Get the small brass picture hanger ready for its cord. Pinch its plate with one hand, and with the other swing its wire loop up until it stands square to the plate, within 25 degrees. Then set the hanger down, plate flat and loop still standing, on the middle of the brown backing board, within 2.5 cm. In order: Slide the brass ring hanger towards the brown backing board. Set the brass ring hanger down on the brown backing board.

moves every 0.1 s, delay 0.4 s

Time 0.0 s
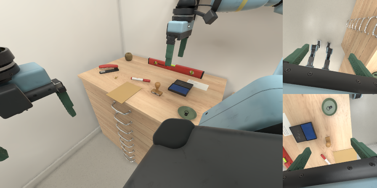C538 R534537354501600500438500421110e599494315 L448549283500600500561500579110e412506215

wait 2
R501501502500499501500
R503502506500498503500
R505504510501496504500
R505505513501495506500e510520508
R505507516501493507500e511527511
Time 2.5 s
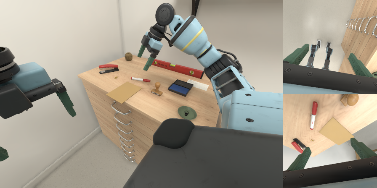C538 R499551383458590509527522406110e580544346 L448549283500600500561500579110e413506215

R490495499504496500500
R495497500
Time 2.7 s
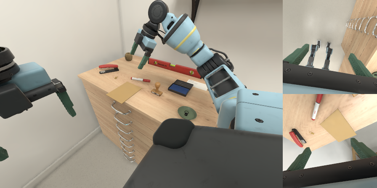C538 R491548383457590512536529411110e573544348 L448549283500600500561500579110e413506215

hold
hold
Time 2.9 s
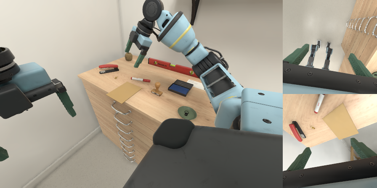C538 R487546382457589514542533415110e568543350 L448549283500600500561500579110e413506215

R499501501501499499460
R497502502502498497460
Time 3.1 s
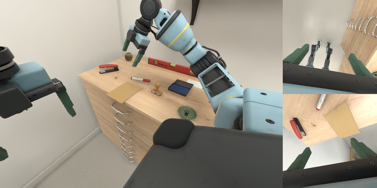C538 R485545382456589515544535418110e566542350 L448549283500600500561500579110e413506215

R493505504504496494460
R490507507506495491460
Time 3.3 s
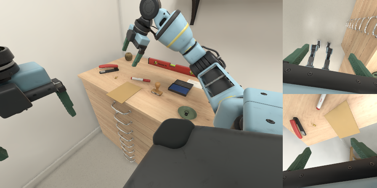C538 R485545382456589515544535417110e565542350 L448549283500600500561500579110e413506215

R487509509507494488464
R486510510508493487500
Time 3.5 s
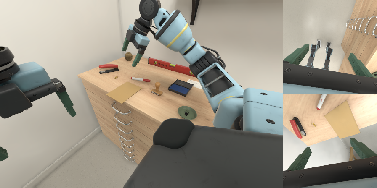C538 R484545382457589515545536418102e565542350 L448549283500600500561500579110e412506215

R485510510509493486500
R485509510509493486500
